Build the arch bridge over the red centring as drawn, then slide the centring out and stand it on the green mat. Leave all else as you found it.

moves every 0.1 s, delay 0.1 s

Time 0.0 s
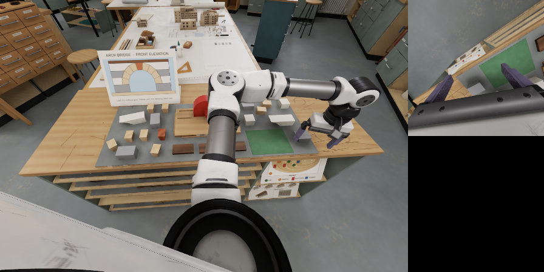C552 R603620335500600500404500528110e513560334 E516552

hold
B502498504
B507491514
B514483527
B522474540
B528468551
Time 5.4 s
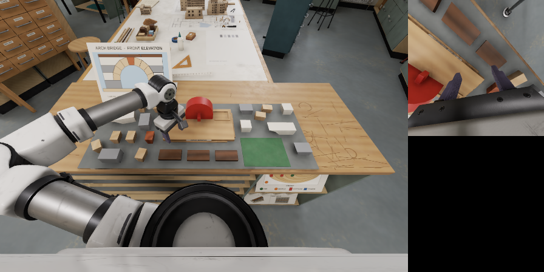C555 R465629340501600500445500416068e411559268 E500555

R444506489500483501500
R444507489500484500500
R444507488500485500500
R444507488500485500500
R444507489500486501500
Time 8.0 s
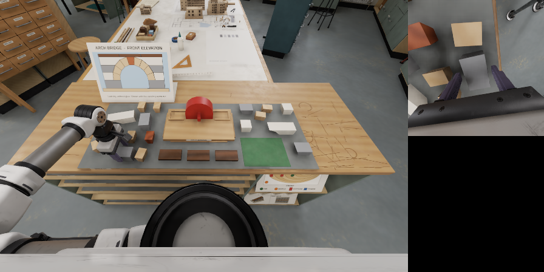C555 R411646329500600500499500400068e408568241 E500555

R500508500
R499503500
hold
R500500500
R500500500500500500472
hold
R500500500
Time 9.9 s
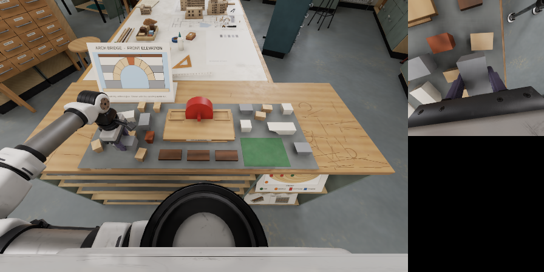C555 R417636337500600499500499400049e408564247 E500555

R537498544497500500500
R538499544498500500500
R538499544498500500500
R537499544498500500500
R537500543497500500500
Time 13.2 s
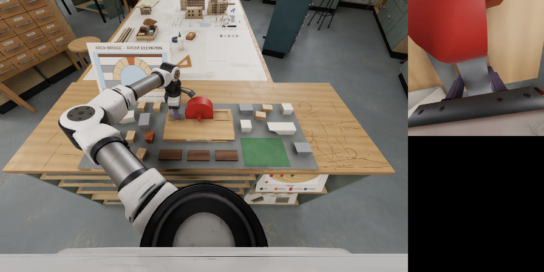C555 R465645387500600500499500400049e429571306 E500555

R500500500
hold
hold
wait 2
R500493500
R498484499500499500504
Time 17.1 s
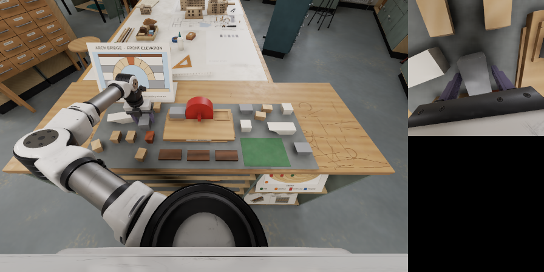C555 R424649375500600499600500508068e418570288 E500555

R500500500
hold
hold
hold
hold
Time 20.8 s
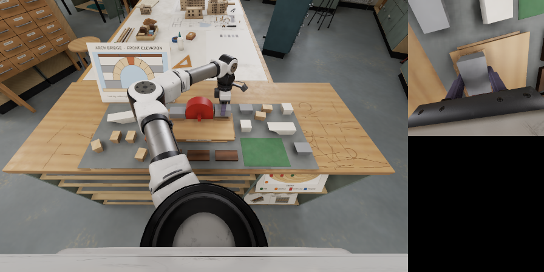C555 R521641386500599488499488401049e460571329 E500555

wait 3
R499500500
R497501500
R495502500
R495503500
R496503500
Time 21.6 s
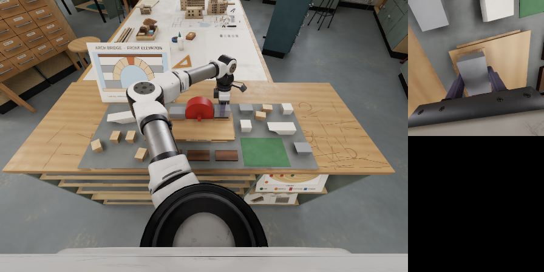C555 R520641386500599488499488401049e459571328 E500555

R498504500
R499504500
R499504501
R499502502502500501500
R500502501505500501500
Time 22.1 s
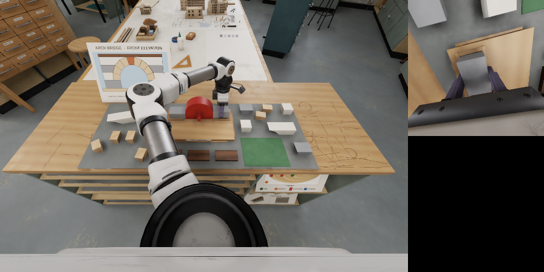C555 R519644387500599488499488401049e459572328 E500555

R500503500508500500500
R501503499508500499500
R501503499506500500515
R501502499503500500500
hold
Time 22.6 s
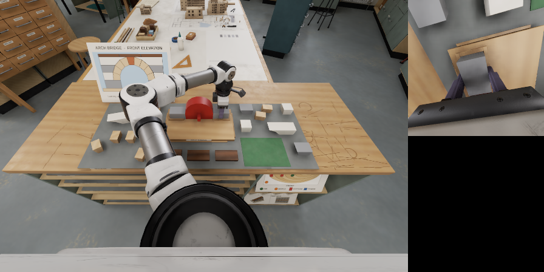C555 R519645386500600499499499400049e455571326 E500555

R500500500
hold
hold
R500500500
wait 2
R500493500
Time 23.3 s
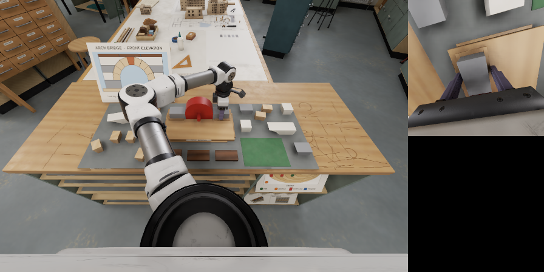C555 R519645386500600500499500400064e455571326 E500555

R502485499500499500504
R507473498500496498500
R515465496501492496500
R525466494501484492500
R534475492502477488500
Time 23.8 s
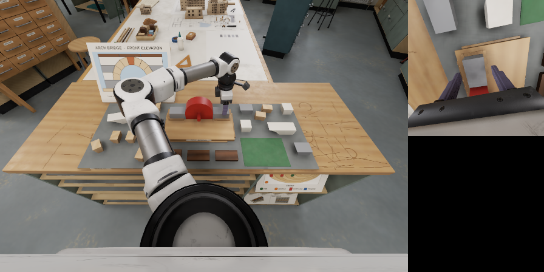C555 R524634385504600501507500400068e454567326 E500555

R537486492503473486500
R537494492504472486500e494508497
R536500493506472486500e495512498
R534504494507472487500e496508498
R533506495509471488500e500504500
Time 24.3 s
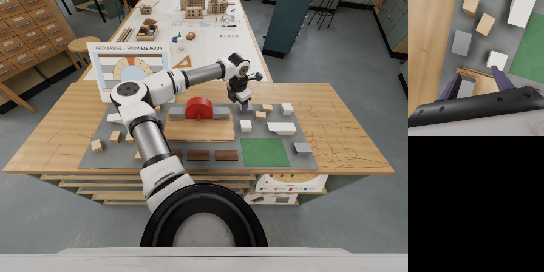C555 R542629381524596515553500415068e452569325 E500555

R532507496510471489500e505505503
R532506496511472490500e511508507
R532508496511472491500
R533510496512472492500
R533513498513473493500
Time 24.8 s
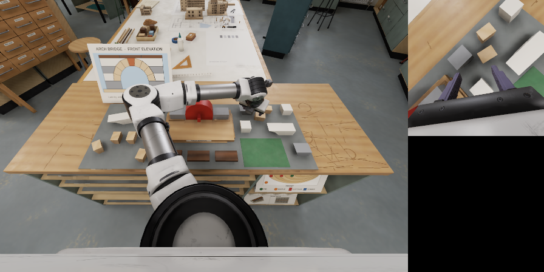C555 R559634380525586545587501451068e457573327 E500555

R529512501511478495500
R523512502508485497500
R513510503504492499500
R506507503502497500500
R501503503
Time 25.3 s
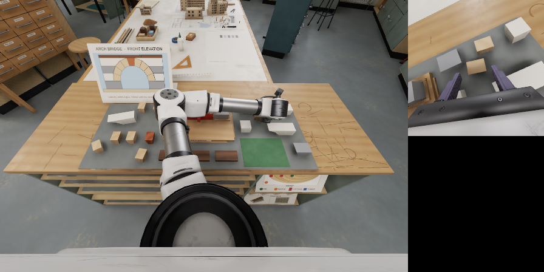C555 R570639380514577562597500478068e473581333 E500555

hold
R500500500
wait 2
R500504502
R501510505
R502518509
R503523512499499500500
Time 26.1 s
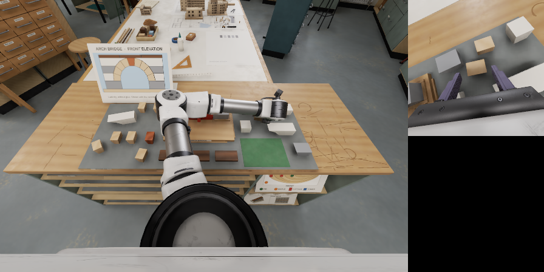C555 R570642381514577562597500478068e474582334 E500555

R502522511
R502517508500500500500
R501510505
R500505503
hold
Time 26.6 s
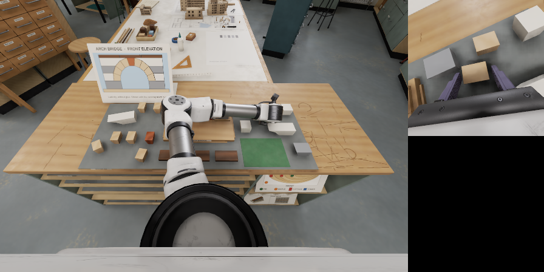C555 R571651386513577562598500478068e477587334 E500555

hold
R500500500500500500472
hold
hold
hold
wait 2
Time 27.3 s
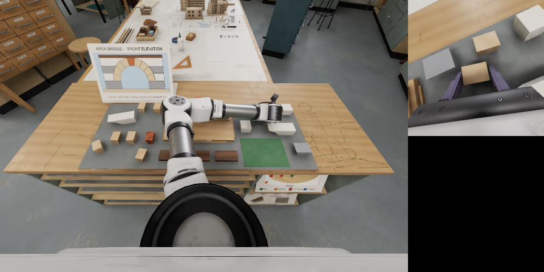C555 R571651386514577562598500478050e477587333 E500555

hold
hold
R499492500
R496484500499501500500
R487475500494506502500
R478473500488512504500
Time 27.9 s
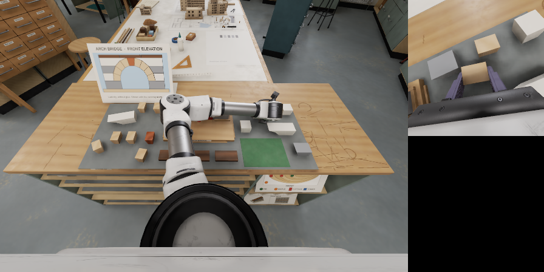C555 R570647386514578561597500477049e476586333 E500555

R472476499482518506500
R471483497478522509500
R471488497478524511500
R471491496478525513500
R470493496479524515500
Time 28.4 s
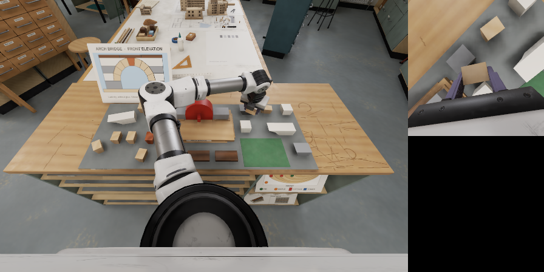C555 R556638385516595527583501445049e466573331 E500555

R470493497481524517500
R470494498483525519500
R469494499484525520500
R468495499486524522500
R466495501488524523500
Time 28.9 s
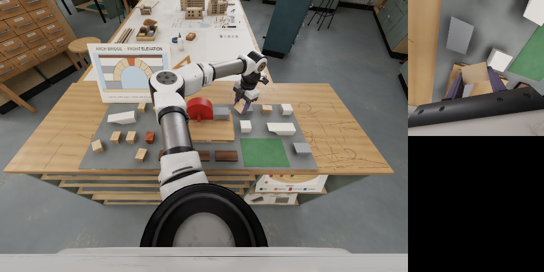C555 R541634384489599493552500415049e474567334 E500555

R464494502491524524500
R463495503493524525500e521485502
R462496504495524525500e517481500
R463498506496522523500e511485499
R469501505498516517500e503491499
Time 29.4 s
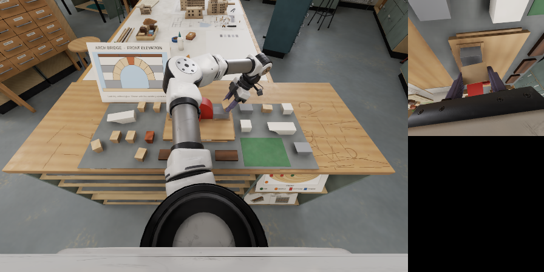C555 R522631385447584494512500401049e484559335 E500555

R477506503500510511500
R487507502
R494505501
R498503500500500500500
R499501500
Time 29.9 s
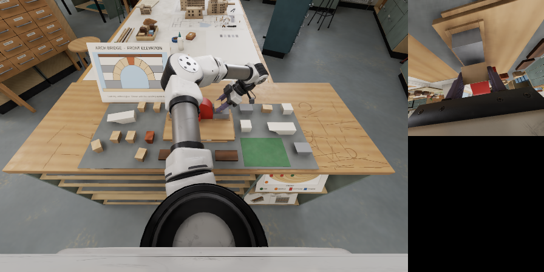C555 R514633386436576500500500400049e484557335 E500555

hold
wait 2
R499501500
R498502500
R497504500
R497504500
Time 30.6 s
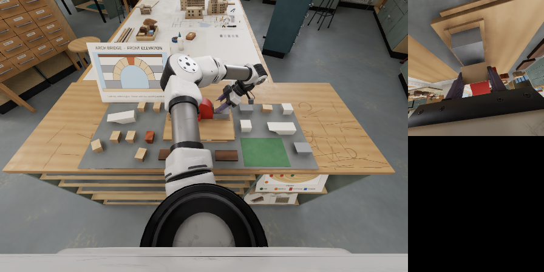C555 R513634386436576500500500400049e484557335 E500555

R497505500
R497505500
R498504500
R499503500
R500502500500501501515
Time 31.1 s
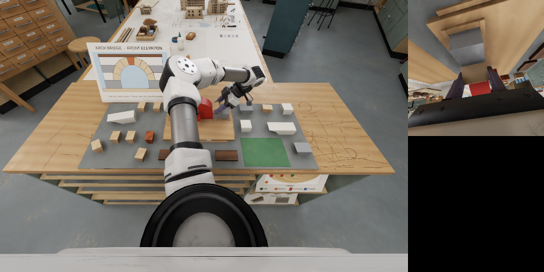C555 R512636386436576500500500400049e483558335 E500555

hold
R500500500500500500500
hold
hold
hold
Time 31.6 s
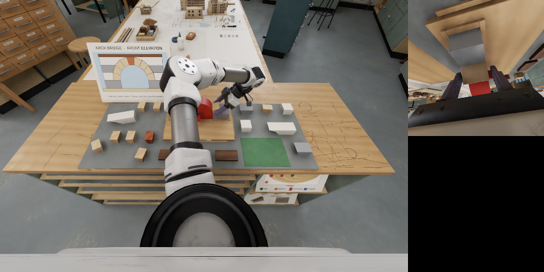C555 R512636386435576500499500400064e483558335 E500555

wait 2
R501493500
R502483500500500500504
R504467499
R505455497500501500500
R503446495
R499444491500501500500
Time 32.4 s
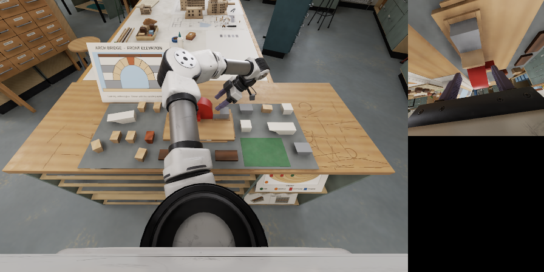C555 R513625386435576501499500400068e483552334 E500555

R491446486500502500500
R484452481
R472464474499502501500
R464478468499502501500
R458494465500502500500
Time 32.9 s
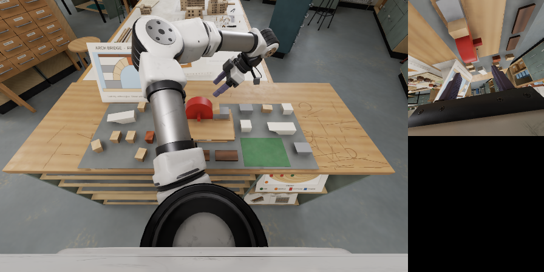C555 R507599378435576503495500400068e473534325 E500555

R456506466500502500500
R455516467499502500500e454501474
R456521468499502500500e452513476
R457525469500502500500e456514475
R458527470500503500500
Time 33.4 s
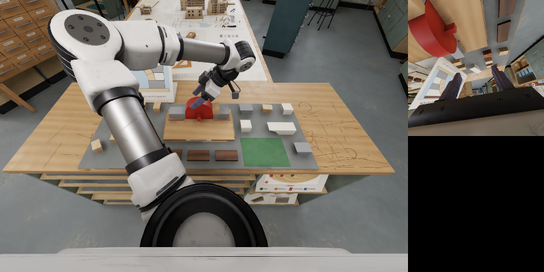C555 R485602361436576506491500400068e450531311 E500555

R459528470
R459529471499502500500
R459529472499502500500e461521468
R459529472500503500500e462525465
R459529472e468518463
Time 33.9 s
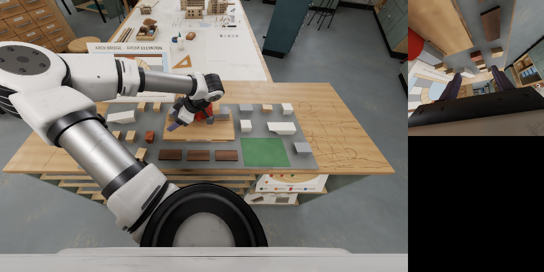C555 R464617346436576509486500401068e431536296 E500555

R459529472500502500500
R459529473500502500500
R460529475500502500500e481509462
R465526480e480521464
R473521485500501500500e483524469
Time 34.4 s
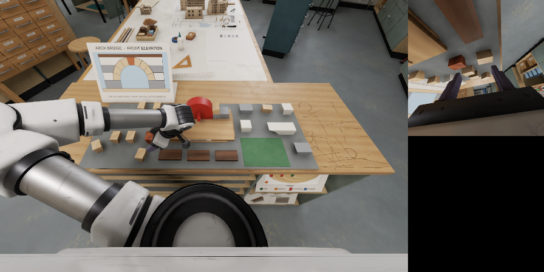C555 R443632332436576512482500402068e418543276 E500555

R483514492
R491508496
R496503499
hold
hold
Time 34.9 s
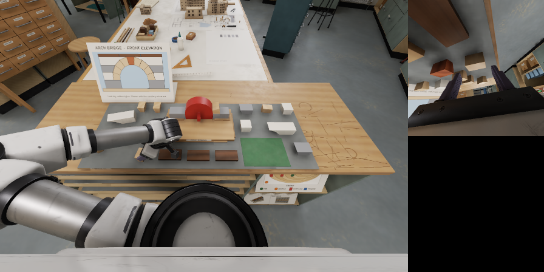C555 R434638327437576512481500402068e413549268 E500555

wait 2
R498504500
R495510501
R491518502499500500500
R488523502
R489522502
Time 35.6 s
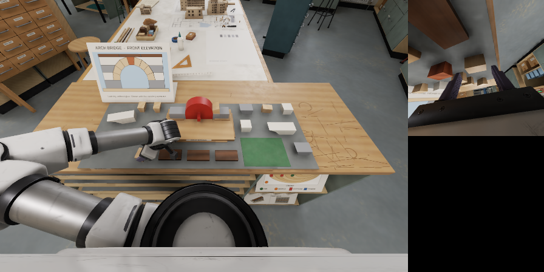C555 R432642328436576512481500402068e413551268 E500555

R492517501
R495510501
R497505500
R499502500
hold
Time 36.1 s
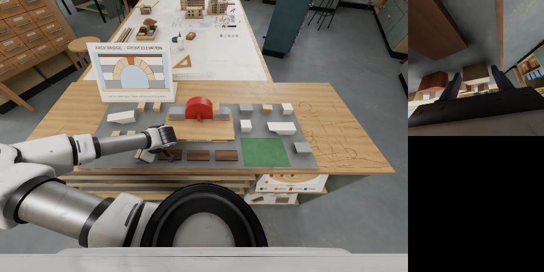C555 R428650328436576512481499402068e412555269 E500555

hold
R500500500500500499472
hold
hold
hold
hold
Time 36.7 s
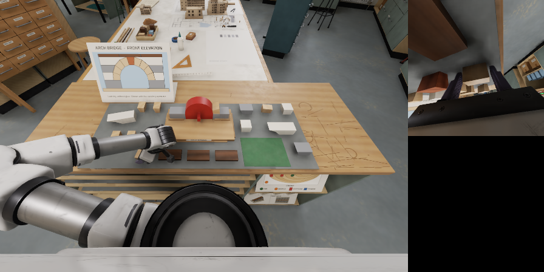C555 R428650328437577512481500402054e412555268 E500555

hold
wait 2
R500494501
R502486503
R507476512499500496500e502488498
R514471522498499490500e503488500
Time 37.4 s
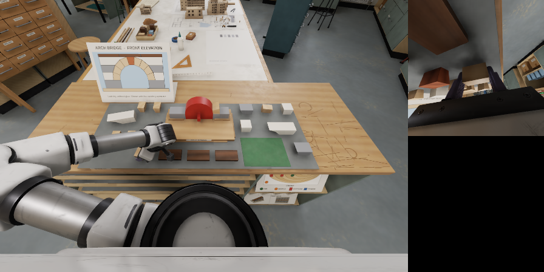C555 R429646329437577512481500402049e412553268 E500555

R520473533497497482500e502493503
R526479540496497475500e501503507
R530485543496497470500e499515510
R530489542496496468500
R529492541497496468500
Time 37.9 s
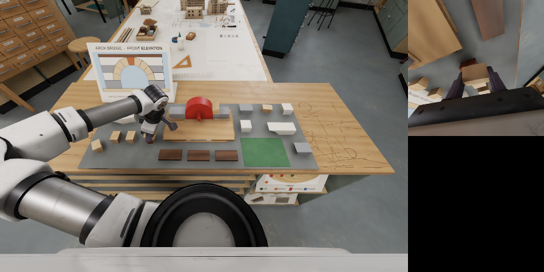C555 R441635347471596504486499401049e413553270 E500555

R529493541497496468500
R529492541498496468500
R530491541498496468500
R530491543499496468500
R531492544499496468500
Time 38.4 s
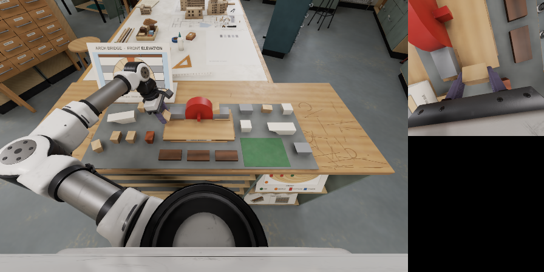C555 R456631369528596498493500400049e415569281 E500555

R530498542499496472500
R528504537499497477500
R521510524500498485500
R513512511501498492500
R506510503
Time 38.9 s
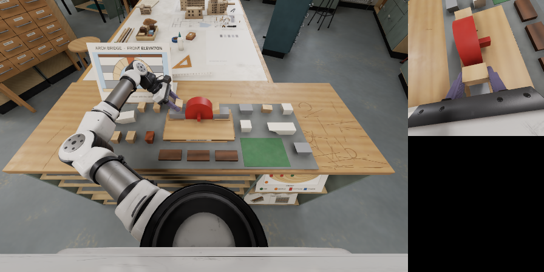C555 R469632386563577499498500400049e424585296 E500555

R503506501
hold
hold
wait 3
R500501500
R502502499
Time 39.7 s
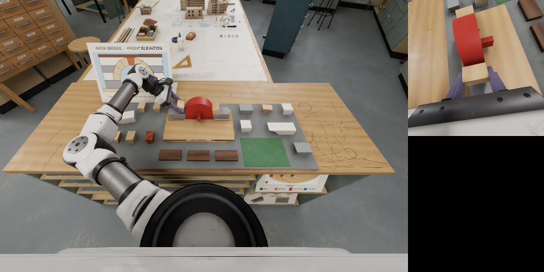C555 R471634387564577500499501400049e424587297 E500555

R503504499
R503505499499500500500
R502505500
R502505500
R501504500
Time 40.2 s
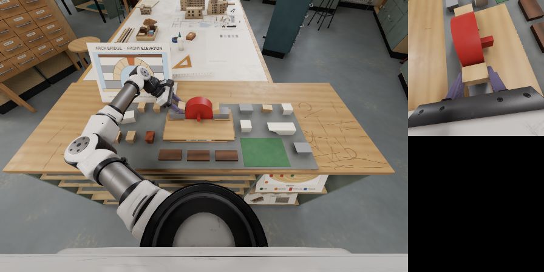C555 R472636386564577500499500400049e425588297 E500555

R501503500
R501501500500500500515
hold
hold
R500500500
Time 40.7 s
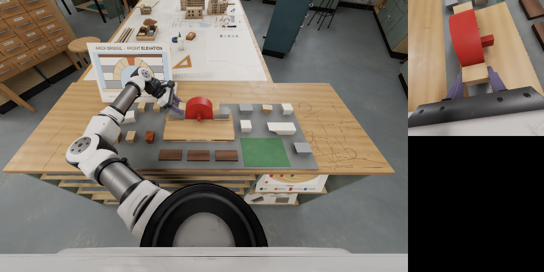C555 R472637386564577499499500400055e425589297 E500555

hold
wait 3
R495495500
R489488500500500500504
R478478501500500504500
R470473503500500510500
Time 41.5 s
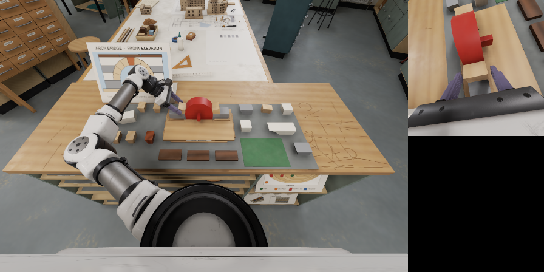C555 R469634386564577499499500400064e424588297 E500555

R465480509500500519500
R464493515500500526500
R464506519500500531500
R464512521500500533500
R464516521500500533500
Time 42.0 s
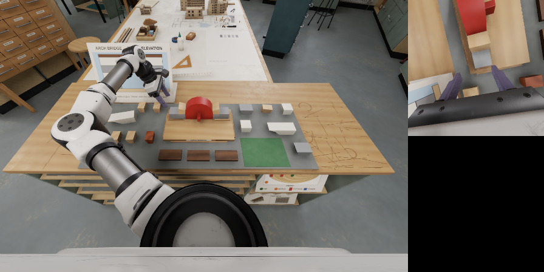C555 R451629393529596500499500400068e426572302 E500555

R464518521501500532500
R469520518501500527500
R476520513500500520500
R486516507500500511500
R494511502
